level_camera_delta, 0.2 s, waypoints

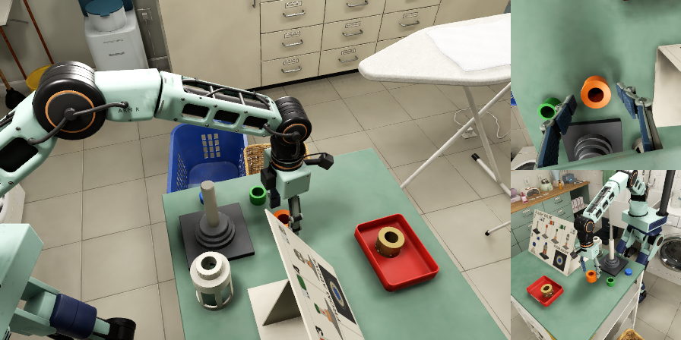R 46 746 560, -1 100 1, 40 1 -92, 80. Camera 1652, -2 73 69, 100 2 0

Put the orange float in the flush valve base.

R500517500500500500492
